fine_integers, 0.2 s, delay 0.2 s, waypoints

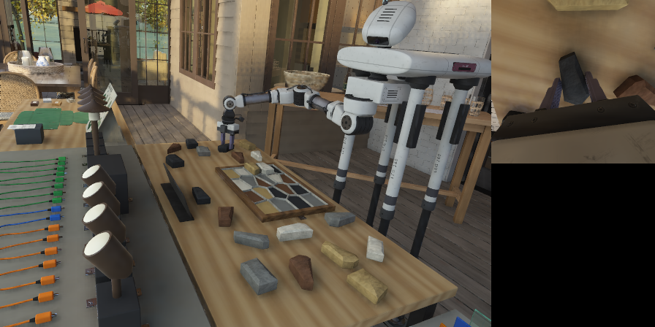R 606 -501 25, 0 0 -100, -47 88 0, 45. Base. Camera 1273 1069 564, -42 -84 -35, -90 42 8
60618,-50053,2524,7565,-30486,-47,4474,0,0,0

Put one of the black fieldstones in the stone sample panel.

60710,-49960,6029,7658,-30496,170,3354,5,3,1
